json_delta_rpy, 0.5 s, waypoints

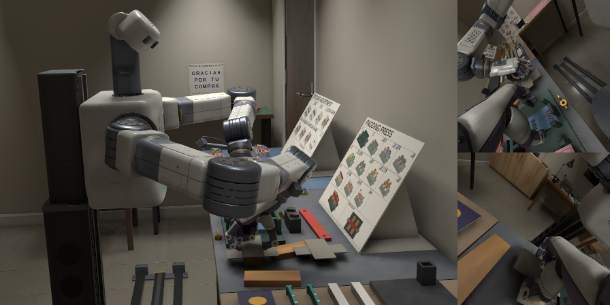R 337 -234 834, 0 0 -100, -100 3 0, 27, tips 16 18 107, 16 77 108, 6 43 69, -10 41 61, -21 40 55. L 327 -45 872, 4 -1 -100, -1 100 -1, 59, tips 15 -10 124, 24 -83 125, 6 -84 126, -10 -40 62, -22 -39 58. Base. Camera 213 -1449 1328, 6 98 -21, 100 -7 -3

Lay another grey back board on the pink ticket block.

{"right": {"position": {"x": -0.2, "y": 33.7, "z": 63.6}, "rotation": {"roll": 0.0, "pitch": -0.1, "yaw": -19.7}, "grip": 0.13, "thumb": {"thumb_x": -0.1, "thumb_y": 4.1, "thumb_z": -1.2}, "index": {"index_x": 0.7, "index_y": -5.5, "index_z": -1.2}, "middle": {"middle_x": 0.0, "middle_y": 1.0, "middle_z": -4.5}, "ring": {"ring_x": 0.1, "ring_y": 1.6, "ring_z": -4.3}, "little": {"little_x": -0.3, "little_y": 1.1, "little_z": -2.6}}, "left": {"position": {"x": 9.7, "y": 99.6, "z": 57.4}, "rotation": {"roll": 0.0, "pitch": 0.3, "yaw": -0.1}, "thumb": {"thumb_x": 0.2, "thumb_y": 0.6, "thumb_z": 0.0}, "index": {"index_x": 0.0, "index_y": -0.6, "index_z": 0.0}, "middle": {"middle_x": 0.0, "middle_y": 1.0, "middle_z": 0.0}, "ring": {"ring_x": 0.0, "ring_y": 0.0, "ring_z": 3.9}, "little": {"little_x": 0.1, "little_y": 0.0, "little_z": 1.4}}}
